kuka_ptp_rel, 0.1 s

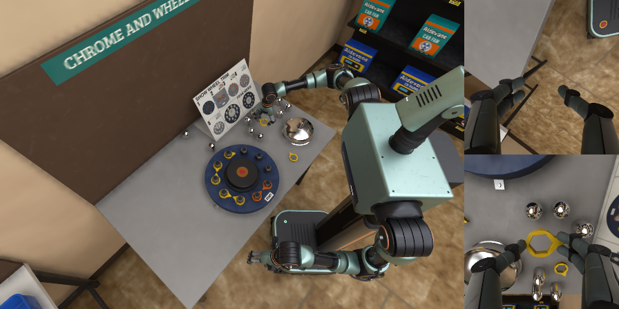R joints -18 62 99 59 -76 45, 355 -504 118, 0 -1 -100, 81 -59 1, 47, tips 0 -32 145, 12 32 147, -12 32 147. L joints -12 5 127 4 -94 -12, 413 250 162, 35 0 -94, -91 25 -33, 52, tips 0 35 146, 12 -34 146, -12 -34 146. Torso joints 848. Base. Camera 525 395 1292, 1 -50 -87, -100 -2 0

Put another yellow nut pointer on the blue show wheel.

R: PTP_REL {A1 0.56, A2 -1.68, A3 1.81, A4 -1.74, A5 -1.65, A6 -8.64}
R: GRIP(32.2)
L: GRIP(52.7)
